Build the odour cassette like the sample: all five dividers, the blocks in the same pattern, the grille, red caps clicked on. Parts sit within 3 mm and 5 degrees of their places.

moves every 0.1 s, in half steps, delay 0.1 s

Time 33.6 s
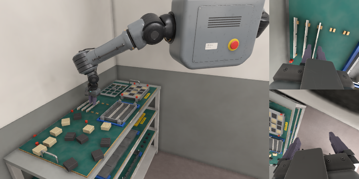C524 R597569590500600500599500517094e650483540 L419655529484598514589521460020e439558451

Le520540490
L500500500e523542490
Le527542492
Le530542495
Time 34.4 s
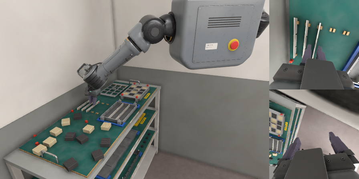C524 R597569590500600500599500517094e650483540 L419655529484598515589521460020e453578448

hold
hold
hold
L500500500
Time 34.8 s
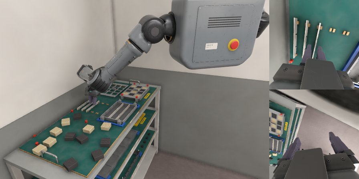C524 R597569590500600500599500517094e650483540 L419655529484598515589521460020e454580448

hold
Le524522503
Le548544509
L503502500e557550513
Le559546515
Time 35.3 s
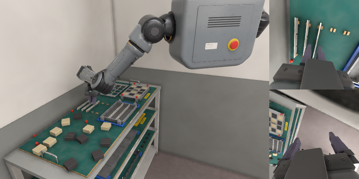C524 R597569590500600500599500517094e650483540 L419655529484598515589520460020e462587450

L499500501500500503500e560542516
Le560538516
Le558532518
L500498500e554526516
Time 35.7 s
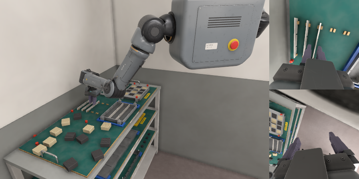C524 R597569590500600500599500517094e650483540 L419655529484598515589521459020e472594453

Le549522513
Le545518511
Le541516510
Le538512509
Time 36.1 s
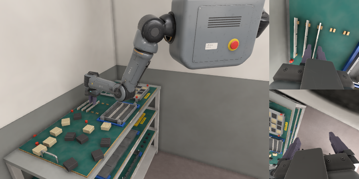C524 R597569590500600500599500517094e650483540 L419655529484598515589521460020e486600456

Le534510508
Le524508506
L500500500500500500500
hold
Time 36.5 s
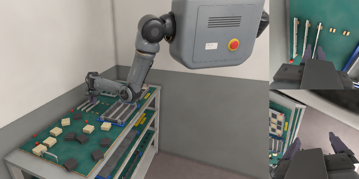C524 R597569590500600500599500517094e650483540 L420655529484598515589521460020e491602458

hold
hold
L500504500497500497500
L500506500492500491500
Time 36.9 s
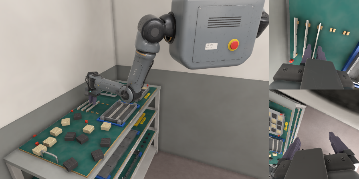C524 R597569590500600500599500517094e650483540 L419655529484598515589521460020e491601458

L500510500487498485500
L500514500483498481500
L501520499484500482500
L501520499489500488500
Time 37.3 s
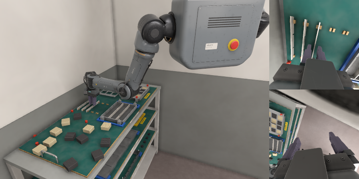C524 R597569590500600500599500517094e650483540 L419658529496600504591505459020e485598467

L501518499495500494500
L501512501
L500506500
hold
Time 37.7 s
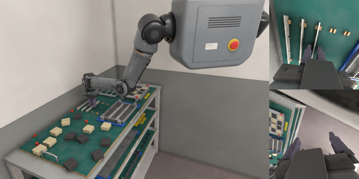C524 R597569590500600500599500517094e650483540 L420661529500600500591500459020e484596468

hold
L500500500500500500480
hold
hold
hold
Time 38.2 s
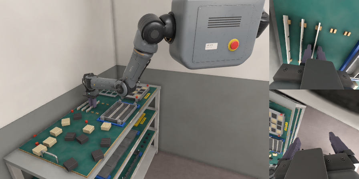C524 R597569590500600500599500517094e650483540 L420662529500600500591500459020e484597468

hold
hold
hold
hold
L500488500
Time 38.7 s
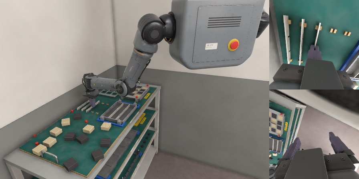C524 R597569590500600500599500517094e650483540 L420662529500600500591500459002e484597468

L500472500
L506456500500496500500
L510448499499492499500
L521458497499484499500
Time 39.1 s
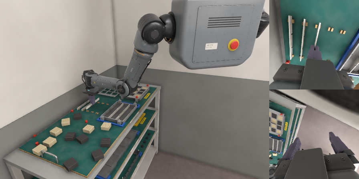C524 R597569590500600500599500517094e650483540 L420654529500600501592500461002e486597468

L532474493497474500500
L542492490499468501500
L546500491500466500500
L544500493501464501500
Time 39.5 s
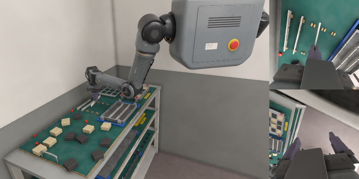C524 R597569590500600500599500517094e650483540 L429650527500600500599500483002e495601467

L543500494503462503500
L544502493504462502500
L546502491503464500500
L544500493503464500500
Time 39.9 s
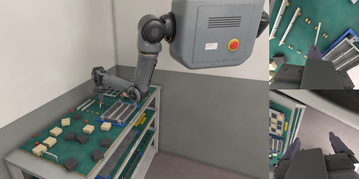C524 R597569590500600500599500517094e650483540 L438650525498600502600502509002e501603462

L544500493503464500500
L544500493503464500500
L546500491501464499500
L544500493503464497500
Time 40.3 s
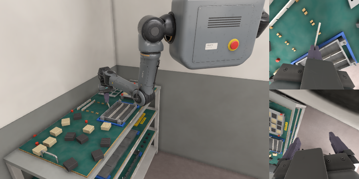C524 R597569590500600500599500517094e650483540 L449649523497600503592501540002e509605454

L544500493503464497500
L546500491501464499500
L545500490500464497500
L546502491502464496500
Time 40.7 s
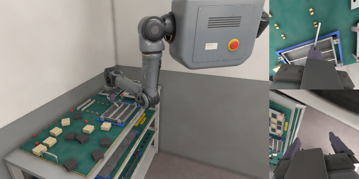C524 R597569590500600500599500517094e650483540 L459649522498600504577499563002e514606448

L544500493502462496500
L546500491499464496500
L545500490498466494500
L543504491495466494500
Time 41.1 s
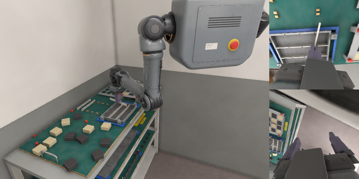C524 R597569590500600500599500517094e650483540 L469649520500600503557497582002e517606442

L539508492492470494500
L524516494493480495500
L513522497495490497500
L507522499497496497500
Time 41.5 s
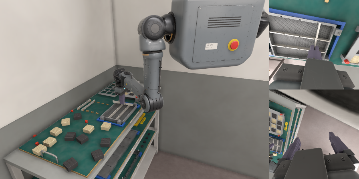C524 R597569590500600500599500517094e650483540 L475653518503600498542500591002e516606440

L501514501
L500508500
hold
hold
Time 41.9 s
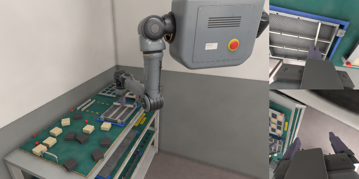C524 R597569590500600500599500517094e650483540 L475655518504600498542500591002e517606441

hold
L500504500
L500508500499500501500
L499506499499498501500
hold
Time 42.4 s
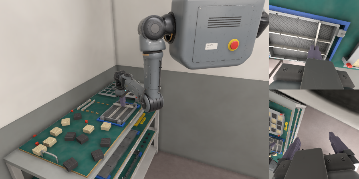C524 R597569590500600500599500517094e650483540 L475656518503600498542501591002e517606440

L500504497500498500500
L500504497501496501500
L499506499501498501500
L499504501500502503500
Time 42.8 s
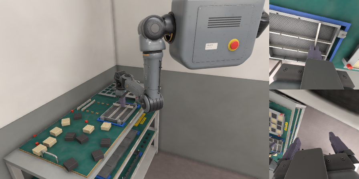C524 R597569590500600500599500517094e650483540 L475657518502600499540500592002e517606439

L499502501500502503500
L499502499501502501500
L499502499501504501500
L499502499
